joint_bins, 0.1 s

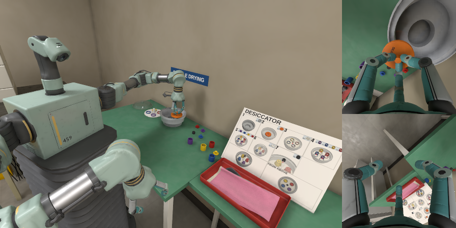R joints 86 30 -76 102 -113 97 132, 489 -30 136, -1 39 -92, -1 92 39, 80, tips 0 -48 147, 41 24 147, -42 24 147. L joints 83 103 -75 103 -128 121 99, 269 608 126, 0 -1 -100, -76 65 -1, 10, tips 0 12 146, 13 -8 146, -10 -6 146. Torso joints 345. Base. Camera 725 -332 616, -42 79 -44, 87 48 3

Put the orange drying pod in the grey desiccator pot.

128 128 128 128 128 128 128 144 128 128 128 128 128 128 128 128 128 126 132 129 124 129 127 121 0 128 128 128 128 128 128 128 128 128 128 128 128 128
